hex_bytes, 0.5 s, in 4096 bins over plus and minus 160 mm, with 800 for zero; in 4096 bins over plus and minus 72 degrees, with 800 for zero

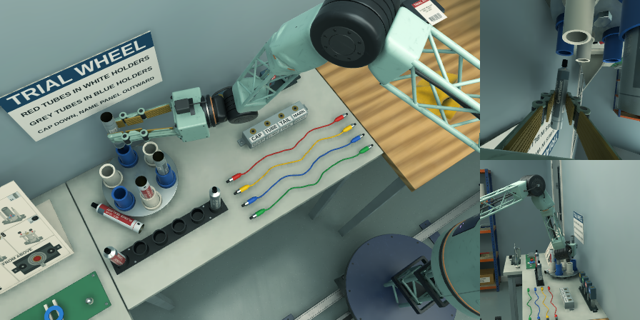R -294 988 503, -98 9 -20, 20 -3 -98, 29. Base. Camera 2099, 3 92 39, 100 -4 0

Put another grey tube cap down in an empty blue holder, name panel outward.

82F7FD8047F580B7E5D5F800800800
